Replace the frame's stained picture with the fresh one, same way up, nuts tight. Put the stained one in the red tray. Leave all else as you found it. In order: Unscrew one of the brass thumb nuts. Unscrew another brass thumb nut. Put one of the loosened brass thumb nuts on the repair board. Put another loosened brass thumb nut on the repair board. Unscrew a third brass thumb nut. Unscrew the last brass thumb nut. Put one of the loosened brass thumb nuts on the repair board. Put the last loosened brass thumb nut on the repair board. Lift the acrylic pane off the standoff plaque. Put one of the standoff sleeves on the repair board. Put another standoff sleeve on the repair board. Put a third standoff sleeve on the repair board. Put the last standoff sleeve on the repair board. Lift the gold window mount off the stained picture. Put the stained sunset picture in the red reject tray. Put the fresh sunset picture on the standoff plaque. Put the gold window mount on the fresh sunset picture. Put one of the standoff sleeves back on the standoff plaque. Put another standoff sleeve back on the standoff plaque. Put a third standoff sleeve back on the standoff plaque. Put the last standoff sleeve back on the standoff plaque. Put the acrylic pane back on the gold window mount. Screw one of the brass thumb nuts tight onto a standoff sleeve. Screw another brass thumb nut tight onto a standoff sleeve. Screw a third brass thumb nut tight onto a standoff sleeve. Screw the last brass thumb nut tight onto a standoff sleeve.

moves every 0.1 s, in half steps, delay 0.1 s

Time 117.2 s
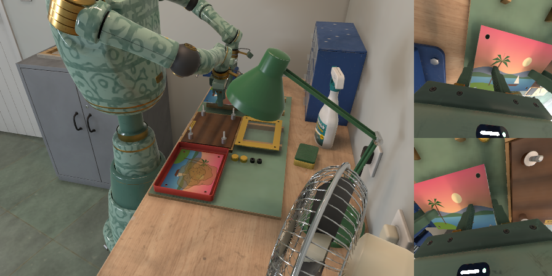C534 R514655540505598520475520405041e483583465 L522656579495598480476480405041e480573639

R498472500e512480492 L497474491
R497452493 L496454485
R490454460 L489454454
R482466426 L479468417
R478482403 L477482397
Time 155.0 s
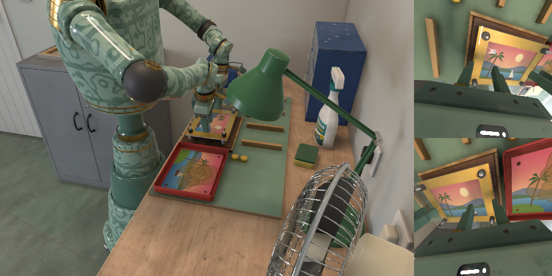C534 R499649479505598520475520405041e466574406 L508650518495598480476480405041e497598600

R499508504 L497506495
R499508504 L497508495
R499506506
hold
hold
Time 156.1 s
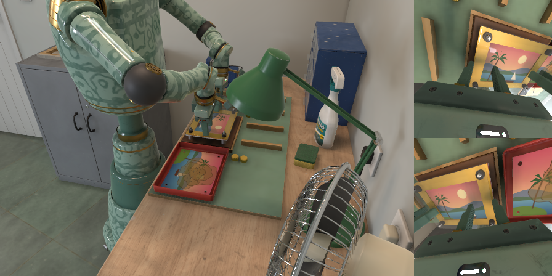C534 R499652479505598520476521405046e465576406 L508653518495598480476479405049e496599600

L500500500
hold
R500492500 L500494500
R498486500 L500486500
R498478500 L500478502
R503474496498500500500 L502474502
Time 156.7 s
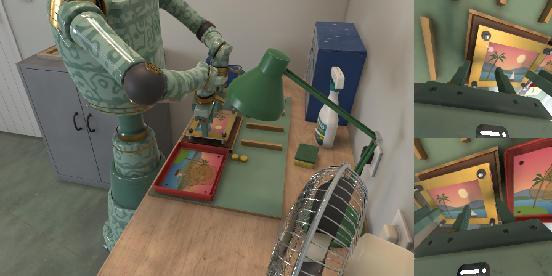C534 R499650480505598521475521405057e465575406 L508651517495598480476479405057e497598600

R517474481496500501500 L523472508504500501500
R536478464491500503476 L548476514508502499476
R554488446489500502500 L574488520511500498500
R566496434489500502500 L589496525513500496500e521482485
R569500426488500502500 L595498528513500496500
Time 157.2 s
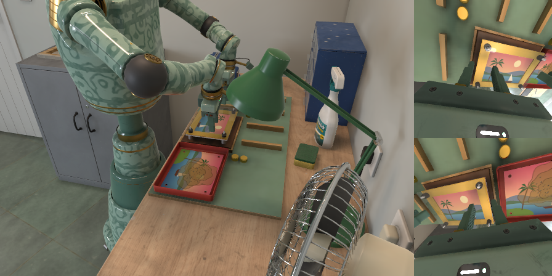C534 R508645471504599514475515404033e467569405 L520646521496599486476485404033e502593598

R566506430487500504500 L590504529513500496500
R554528444487500504500 L575528525513500496500
R537552458486500502500 L554554517513500496500
R518558477488500502500 L527558511511500496500
R505548493492500501500 L507546505507500497500
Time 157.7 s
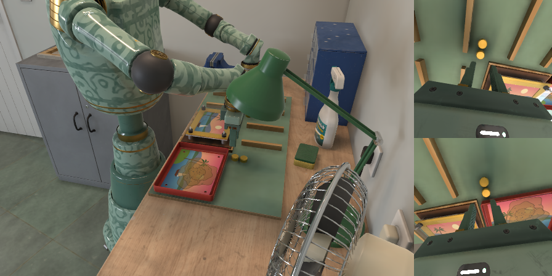C534 R522651456500600504475504403033e470570409 L539652527498600497475496403033e505592592

R498526500 L498526502
L498510502502500498500
hold
hold
R500510502 L498510500
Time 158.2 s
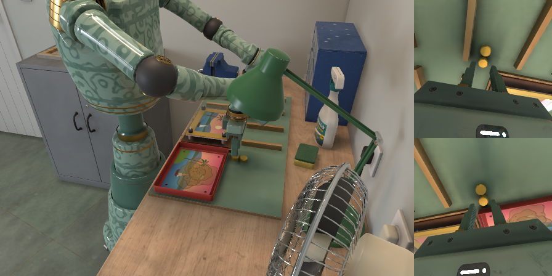C534 R523657455500600500475500403033e471573412 L540658528500600500475500403033e504594590

R500520502 L498520500
R498526500 L498526500
R498526500 L500526498
R500520500 L500520500
R500514500 L498514500
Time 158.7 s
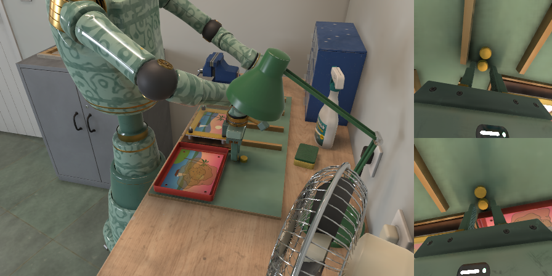C534 R523663455500600500475500403033e471577414 L540664527500600500475500403033e503596588

hold
hold
L500498500
R500500500500500500480 L500500502500500500480
hold
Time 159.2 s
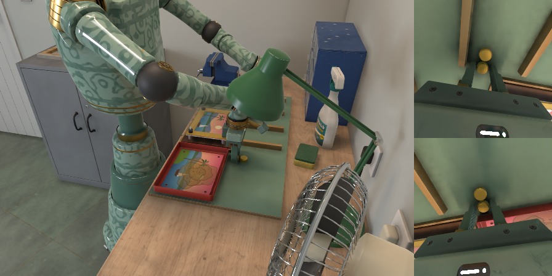C534 R523664455500600500475500403033e471578414 L540665527500600500475500403033e503596588

hold
hold
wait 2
R498478502500458498500 L500494500500496500500
R498458502500414498500e503474484 L500488500500492500500
R500446500500394498500 L500480500500490500500
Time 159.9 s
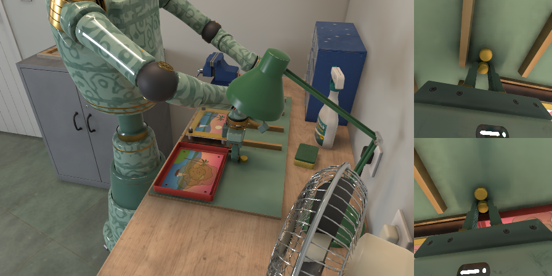C534 R523663455500600500486500401023e471577414 L540665527500600500476500403024e503596588

R498446500500388500500 L498478500500486500500
R496448501502384500500 L498472500500482500500
R493452505502382500500 L500468500500480500500
R487460508500384498500 L500464500500478500500
R480468513500384498500 L498462500500476500500
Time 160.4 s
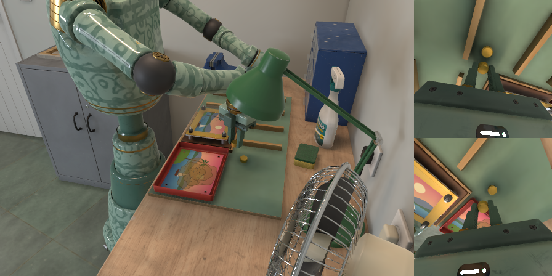C534 R522648455500600500585500447023e470570408 L540658527500600500492500400024e505594590

R470480519500386498500 L496462499500474500500
R464488524502384498500e493498493 L494462497500472500500
R457494527502384500500 L489464492500470502500
R455498529500384500500 L482468489500468502500
R452500531500384498500 L476476484500468500500
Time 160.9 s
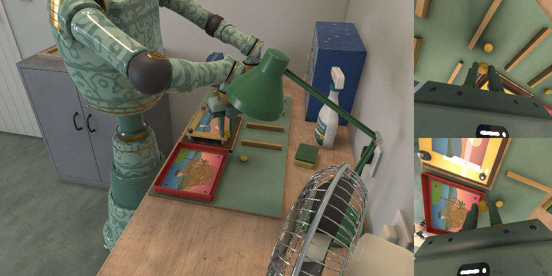C534 R514644461500600500592500540023e469569407 L539649527500600500515500401024e506590591

R454498531502384498500 L473484481500468500500
R454500531502384500500 L471492479500470500500
R455500529502384500500 L469496477500474502500
R455498529502384498500 L469500477500476502500
R452498531502384498500 L469498477500476500500e496510487
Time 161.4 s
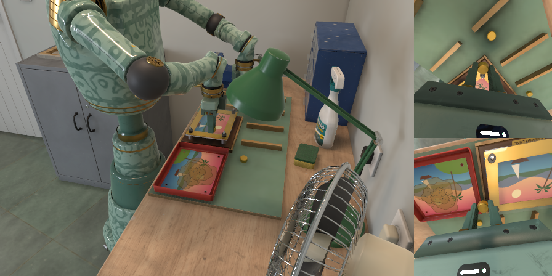C534 R501644470500600500497500600023e467573407 L531645521500600500544500410024e507590589

R452500531500384498500 L471498479500478500500
R454500531500384498500 L473500481500478500500
R454498531502384500500 L478504486500480500500
R457500529502386500500 L486506489500484500500
R466510523502394500500 L491508492500486500500
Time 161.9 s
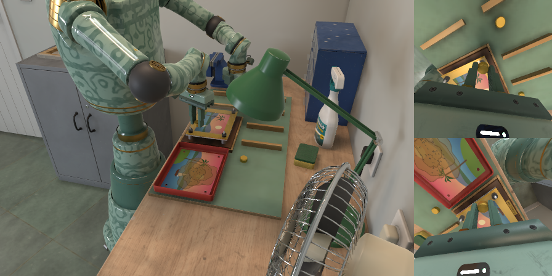C534 R488644478500600500410500544023e468576410 L524646516500600500561500421024e507592586

R480518513500410500500 L494510497500490500500
R491518505500444500500 L498510500
R496512501 L500508500
L500504500
hold
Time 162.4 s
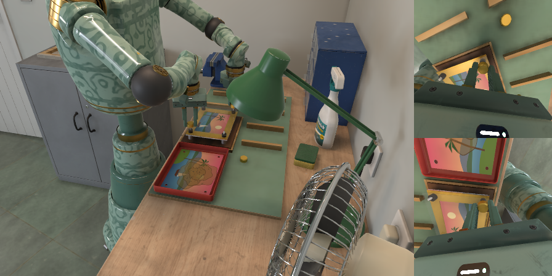C534 R484648480500600500400500492023e468579411 L523648515500600500566500425024e506593585

hold
R504498501 L498500502
hold
R504502503 L498504502
R500506500 L498506500
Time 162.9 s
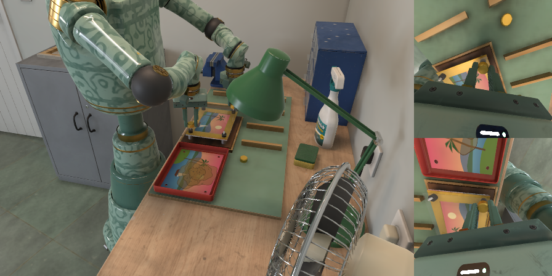C534 R485648481500600500400500492023e468579411 L523649515500600500566500425024e506593586

R496506499 L502506500
R492502499 L504502501
R494504501 L502502498
R499504504 L501502494
R502504502 L501502496
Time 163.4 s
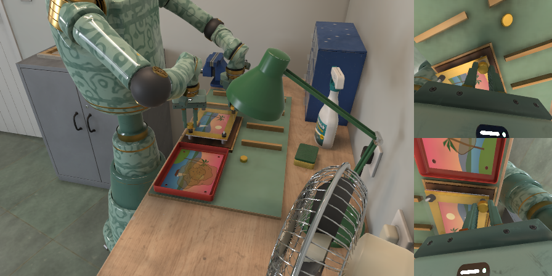C534 R484649481500600500400500492023e468580412 L523650516500600501566501425024e506593585

R502502500 L500502498498498500500
hold
hold
R502502500500548500500 L500502498498550500500
R500502500500598500500 L498502498498598500500
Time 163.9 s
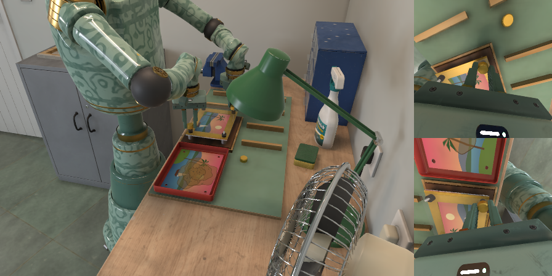C534 R484649481500600500400500496023e468580412 L523650516500600501563500423024e505594585

R500502500500618502500 L498502498498616500500
R500502498500620502500 L498502498498618500500
R502502498500622502500 L498502498498620498500e496506499
R502502498498620502500 L498502498498618498500
R502502498498620502500e494510499 L496502497500618500500
